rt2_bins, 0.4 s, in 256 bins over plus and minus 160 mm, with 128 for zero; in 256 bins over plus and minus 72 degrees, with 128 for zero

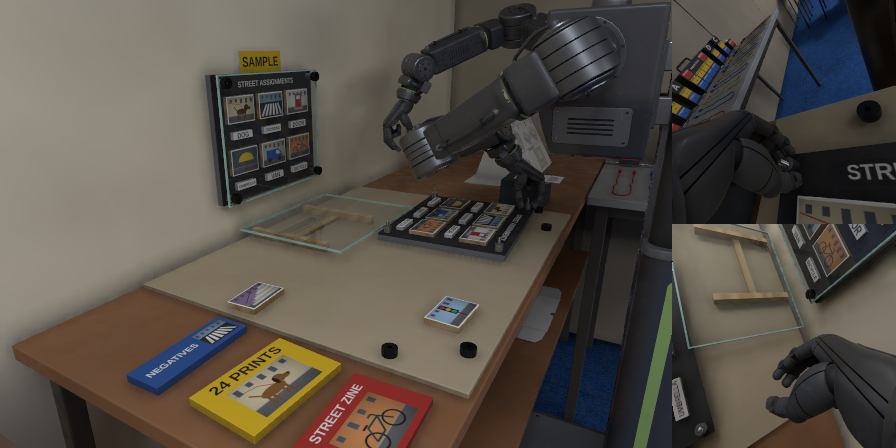R 515 -172 166, -27 -17 -95, 79 53 -31, 18, tips 12 24 105, 20 54 105, 5 55 105, -8 34 56, -18 33 50. L 192 -206 41, 0 0 -100, 83 56 0, 17, tips 12 -24 105, 20 -54 105, 6 -55 106, -8 -36 48, -18 -35 43. Base. Camera -37 1021 394, 51 -79 -32, -84 -54 -2

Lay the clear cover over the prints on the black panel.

0 147 146 113 122 140 79 197 128 128 128 128 128 128 128 128 128 128 128 128 128 128 128 140 146 161 130 124 149 197 128 126 128 128 129 128 128 131 128 128 129 132 127 129 131 128 128 128
